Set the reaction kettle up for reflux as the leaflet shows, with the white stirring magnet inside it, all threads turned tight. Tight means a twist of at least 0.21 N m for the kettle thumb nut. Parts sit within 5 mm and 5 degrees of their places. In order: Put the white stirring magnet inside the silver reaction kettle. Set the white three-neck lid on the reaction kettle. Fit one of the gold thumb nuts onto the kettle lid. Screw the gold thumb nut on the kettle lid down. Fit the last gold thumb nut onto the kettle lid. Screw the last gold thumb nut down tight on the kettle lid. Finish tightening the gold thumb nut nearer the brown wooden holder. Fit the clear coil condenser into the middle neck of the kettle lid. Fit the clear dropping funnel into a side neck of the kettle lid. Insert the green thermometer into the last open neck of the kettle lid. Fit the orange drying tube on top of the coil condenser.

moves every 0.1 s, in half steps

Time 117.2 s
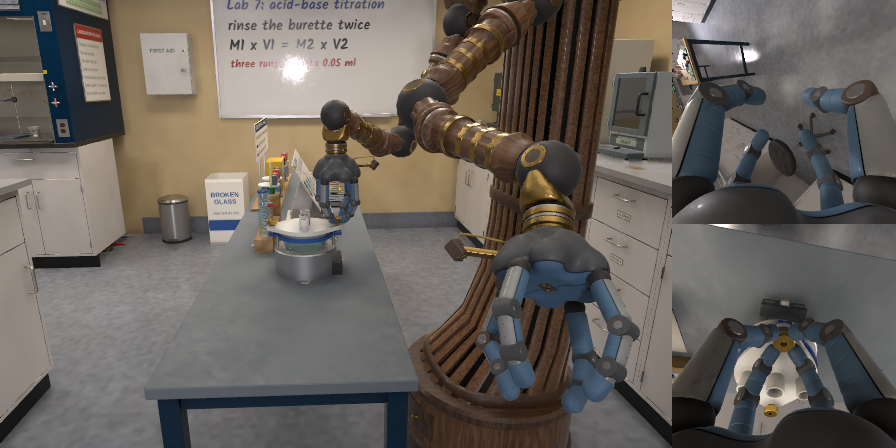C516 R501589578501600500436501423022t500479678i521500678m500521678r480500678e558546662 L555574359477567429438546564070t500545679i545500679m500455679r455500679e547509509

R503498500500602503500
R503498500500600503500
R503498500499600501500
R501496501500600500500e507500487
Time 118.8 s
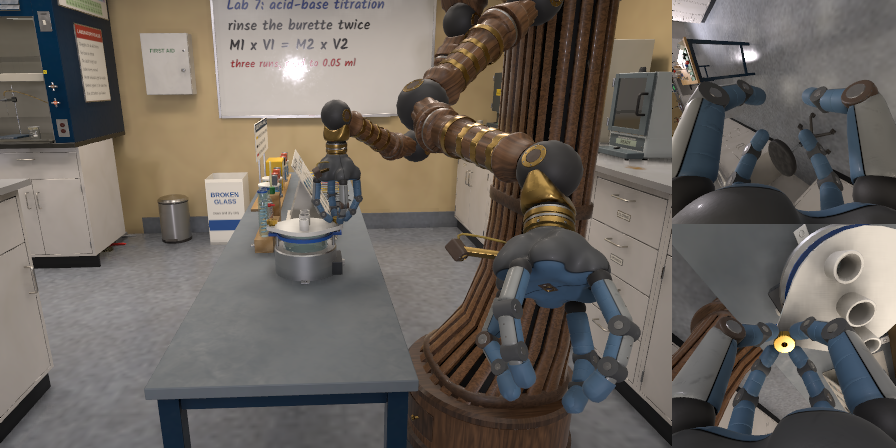C516 R501589578500600500462500593029t500476678i524500678m499525678r476499678e568548653 L556574359478567429438546564070t500545679i545500679m500455679r455500679e547509509

R501498501500398500500t500496500m501504500r494501500
R501498501500398500500e476494515
R501498504500400500500r498500500
R501498504500402500500t500499500
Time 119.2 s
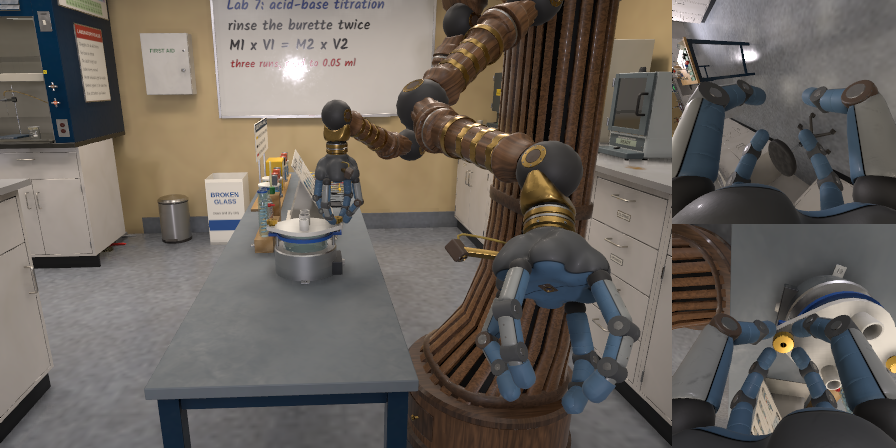C516 R501589578500600501408500540036t500473678i528500679m500528678r471500678e564547656 L556574359478567429438546564070t500545679i545500679m500455679r455500679e547509509

R501498501499402499500r501500500
R501498501499400499500
R501498501500400500500
R501498501500400500500
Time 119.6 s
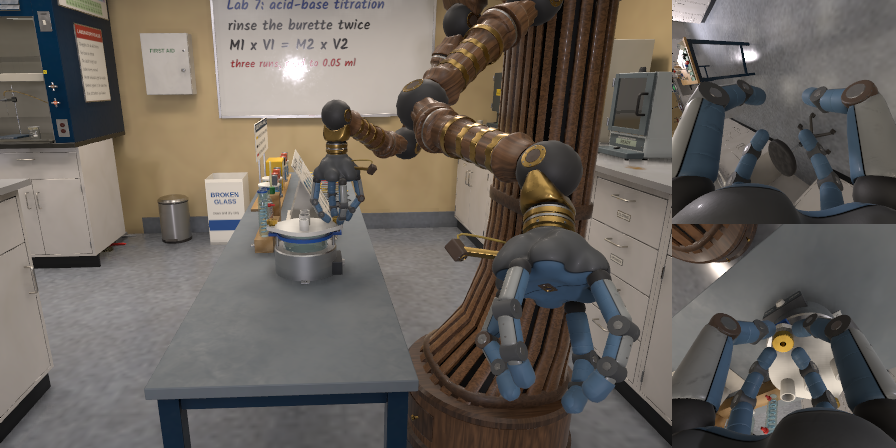C516 R501589578500600500406500466037t500472678i528500679m500528678r472500678e560547659 L555574359477567429438546564070t500545679i545500679m500455679r455500679e547509509

R503498503500400500500
R501498504500400500500
R501498501499400499500
R501498501499398499500e469484517
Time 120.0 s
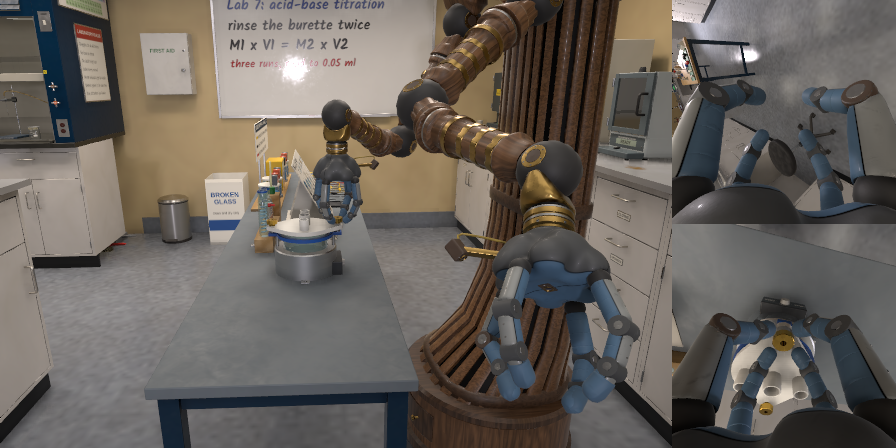C516 R501588578500600500456500410037t500472678i528500679m500528678r472500678e556545663 L555574359477567429438546564070t500545679i545500679m500455679r455500679e547509509

R501498504500396500500
R501498504500396500500
R501498501500396500500
R501498501500396500500
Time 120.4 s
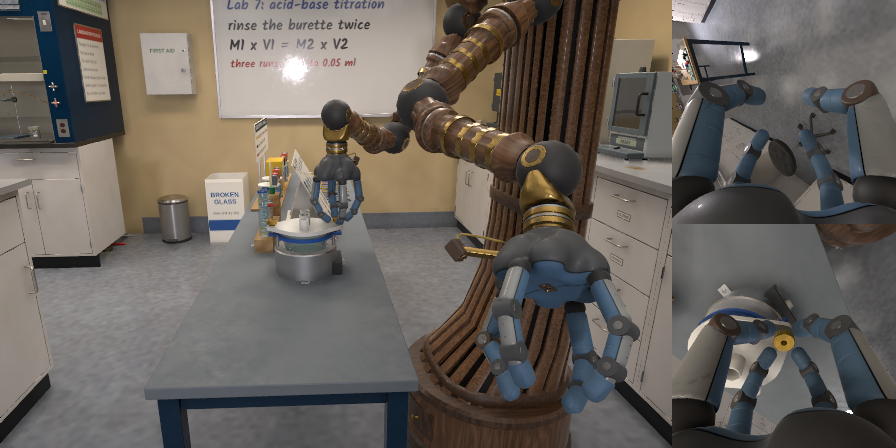C516 R501589578500600500534500406037t500472678i528500679m500528678r472500678e550543667 L555574359478567429438546564070t500545679i545500679m500455679r455500679e547509509

R501498501500396500500
R503498503500396500500
R503498503499396499500
R501498504499396499500e457472520
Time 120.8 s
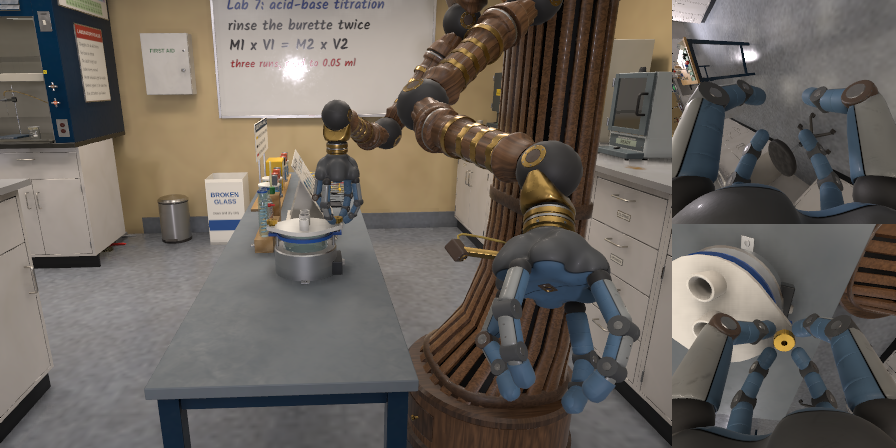C516 R501589578500600500591500459037t500472678i528500679m500528678r472500678e544539671 L555574359477567429438546564070t500545679i545500679m500455679r455500679e547509509

R500498503500396500500
R501498501500396500500
R501498501499396499500
R501496504499396499500
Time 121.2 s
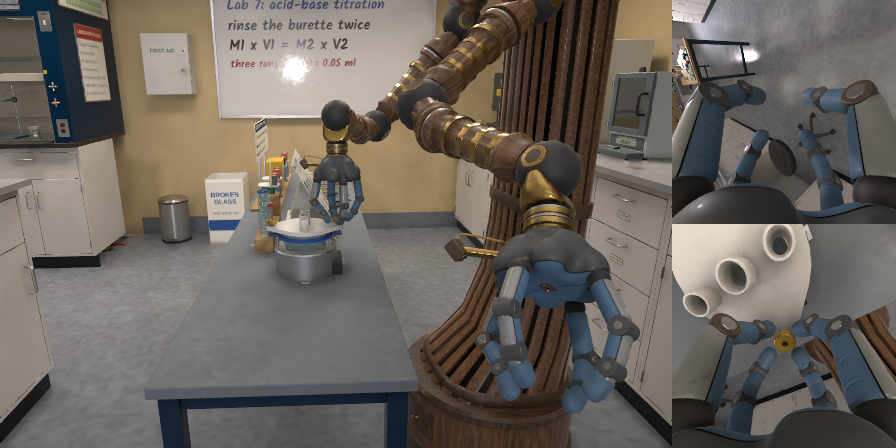C516 R501589578500600500593500537037t500472678i528500679m500528678r472500678e535533676 L555574359477567429438546564070t500545679i545500679m500455679r455500679e547509509

R503496503500396500500t500503500i496500500m500496500r504500500
R501498501500396500500t500504500i495500500
R501498501499412499500t500504500i495500500m500496500r504500500
R500498503499452499500t500504500i495500500m500496500r504500500
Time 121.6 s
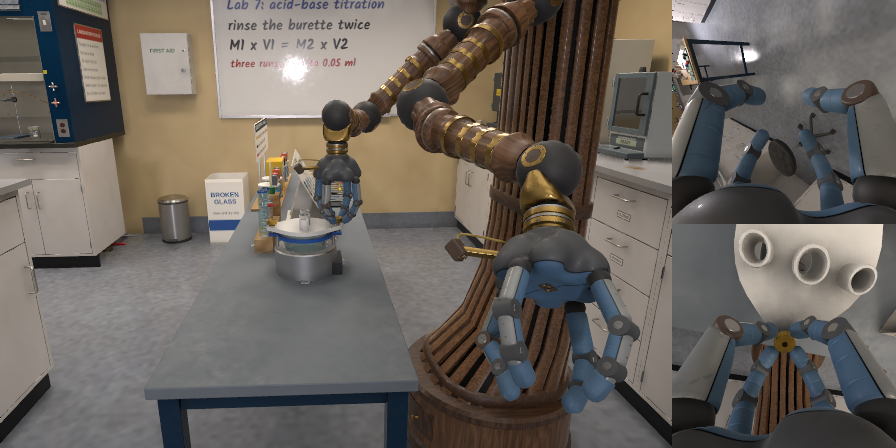C516 R501589578500600501542500591030t500476678i524500679m500525679r475500679e527525679 L555574359477567429438546564070t500545679i545500679m500455679r455500679e547509509

Rt500504500i498500500m500496500r504500500
Rt500504501i500500499m501500500r500501500
Rt500501499i495500498m500496498r504500498
Rt500506496i487500494m500488494r512500494
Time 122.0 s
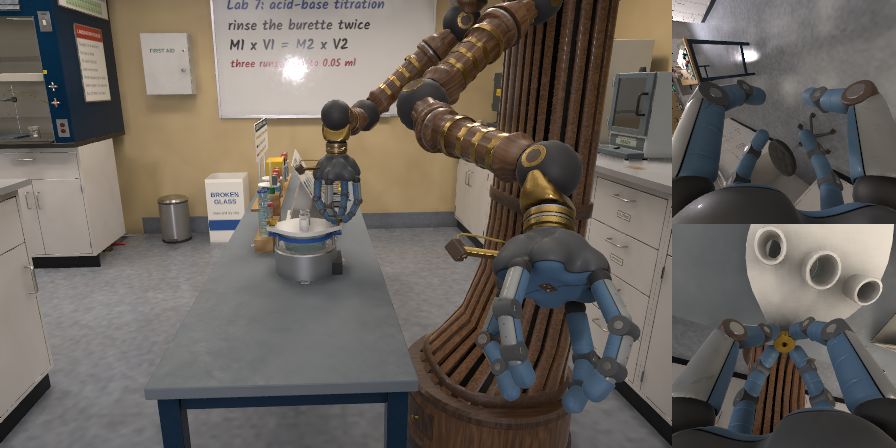C516 R500589578500600500537500593027t500478679i523500679m500524679r477500679e526524679 L555574359477567429438546564070t500545679i545500679m500455679r455500679e547509509

Rt500511493i480500490m500480490r519500490
R503498503t500513493i479500488m500479488r520500489
Rt500512493
R504496501m500481489
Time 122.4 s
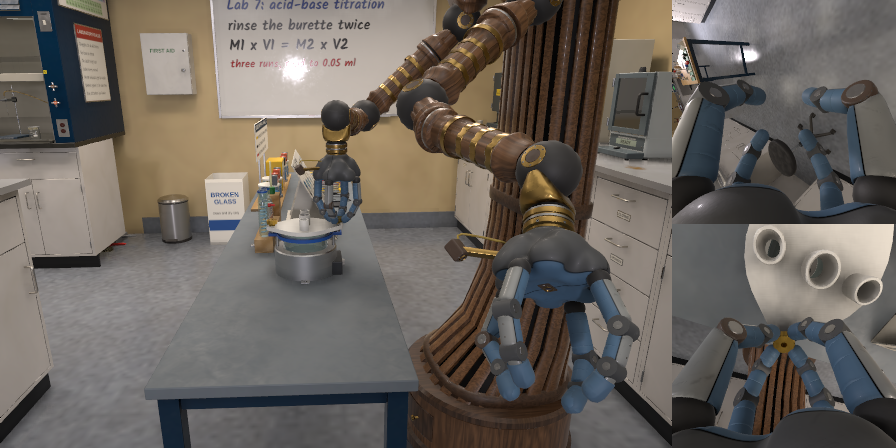C516 R500589578500600500537500593023t500479678i521499678m500522678r478500678e527525679 L555574359477567429438546564070t500545679i545500679m500455679r455500679e547509509

Ri480502489
hold
R503496503500502500500
R503496503500536500500
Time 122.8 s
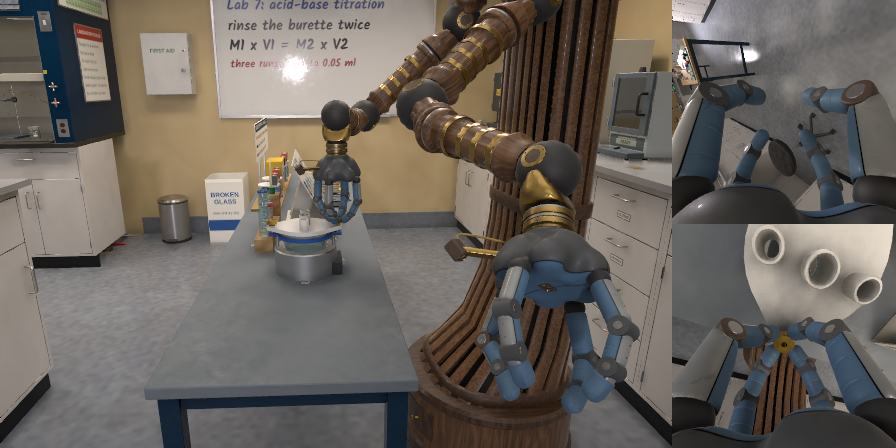C516 R501589578500600500541500591023t500479678i521499678m500522678r478500678e527525679 L555574359478567429438546564070t500545679i545500679m500455679r455500679e547509509

R504496501500578500500
R504496501500600500500
R503496503499606501500
R504496501499606501500
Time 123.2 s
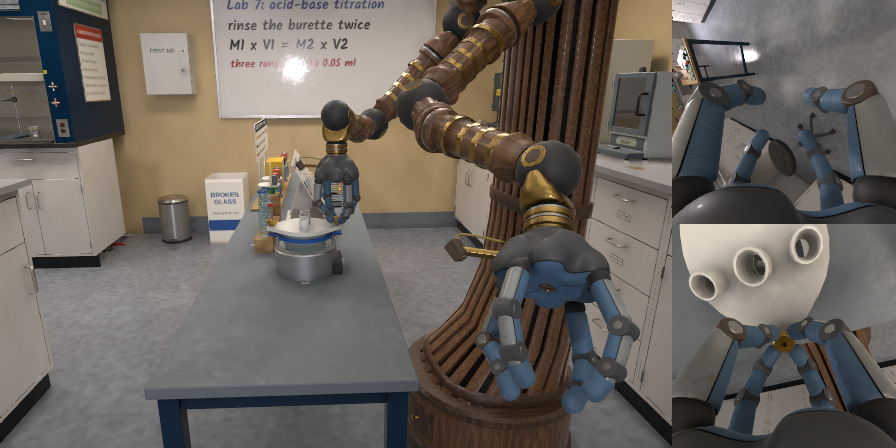C516 R501589578500600500592500539023t500479678i521498679m502522678r479501678e534532677 L555574359478567429438546564070t500545679i545500679m500455679r455500679e547509509

R504496501500606500500i479504489m497481490r518498490
R504496501500606500500
R504496501500606500500
R503496500500604500500
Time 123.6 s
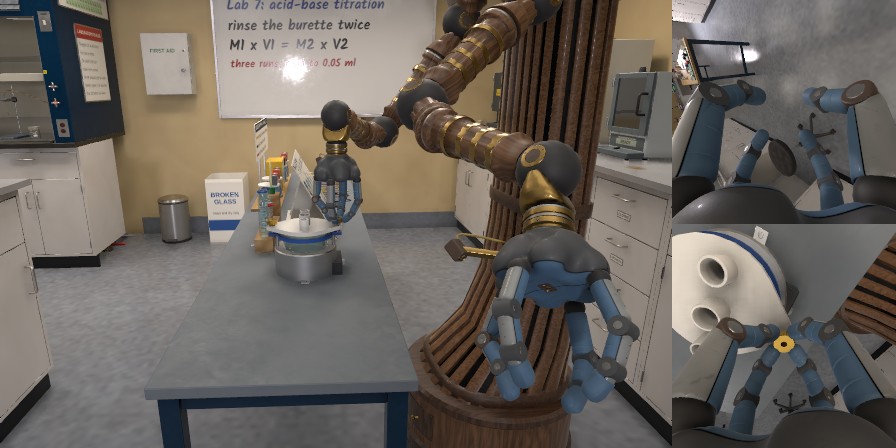C516 R501589578500600500592500461023t500479678i521498679m501522678r479500678e543538673 L555574359478567429438546564070t500545679i545500679m500455679r455500679e547509509

R503496500500604500500
R503496500500606500500
R503496500501606501500i479505488m497482490r518498490
R503496500501606501500
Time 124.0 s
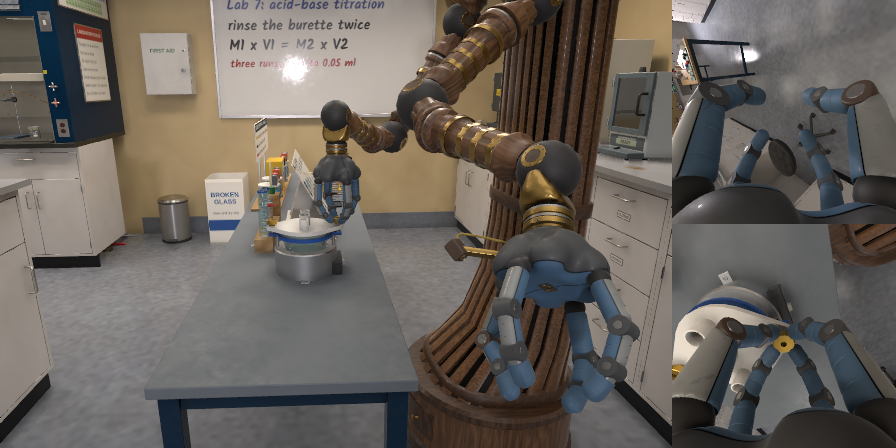C516 R501589578500600501536500407023t500479678i521499679m501522678r479500678e550542668 L555574359478567429438546564070t500545679i545500679m500455679r455500679e547509509

R501496501499606501500
R501496501499606501500
R501496501500606500500
R501496501500604500500
